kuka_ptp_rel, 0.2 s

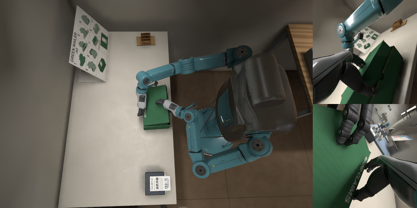R joints 76 5 -40 47 68 -76 -68, 656 -43 76, 21 0 -98, 2 100 1, 78, tips 16 0 125, 22 93 125, 4 93 125. L joints 63 22 -65 119 19 -74 48, 505 -31 112, 27 -18 -95, -80 51 -33, 77, tips 13 -2 125, 21 -95 125, 4 -93 125. Torso joints 240. Base. Camera 596 320 1218, -3 -32 -95, -100 3 3

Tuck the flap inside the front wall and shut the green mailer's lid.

R: PTP_REL {A1 -0.02, A2 0.03, A3 0.00, A4 0.12, A5 -0.01, A6 -0.03, A7 0.07}
R: GRIP(78.9)
L: PTP_REL {A1 2.02, A2 -2.83, A3 0.32, A4 -2.53, A5 5.07, A6 -6.69, A7 0.09}
L: GRIP(75.3)
L: SET_thumb({thumb_x 0.8, thumb_y 1.0, thumb_z 0.0})
